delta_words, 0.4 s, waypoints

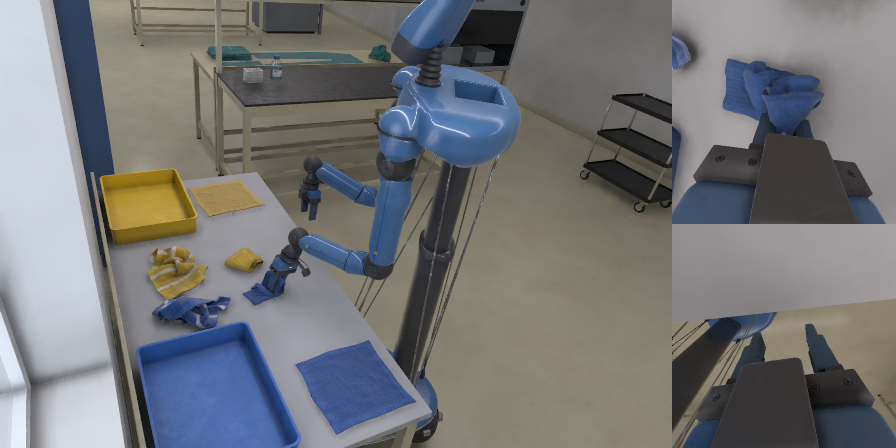R 1 1072 1744, 0 100 0, -51 0 86, 59. L -99 1201 1419, -34 94 -9, 66 30 69, 24. Base. Camera 2045, 6 54 84, 99 -11 0

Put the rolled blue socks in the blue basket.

R right 0 L left 3 up 10 near 2 tipaway 0 close 6 B500500500
